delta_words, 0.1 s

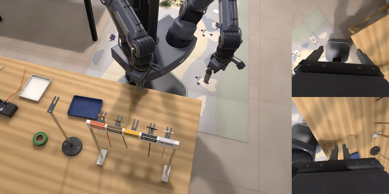R -1 906 601, -4 99 -16, -46 -16 -87, 14. L 349 939 705, 0 100 0, -77 0 -64, 110. Camera 1871, 2 85 52, 100 -3 0

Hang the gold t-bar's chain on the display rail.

R right 6 down 45 away 34 tipaway 4 cw 3 tipright 2 L right 0 tipaway 0
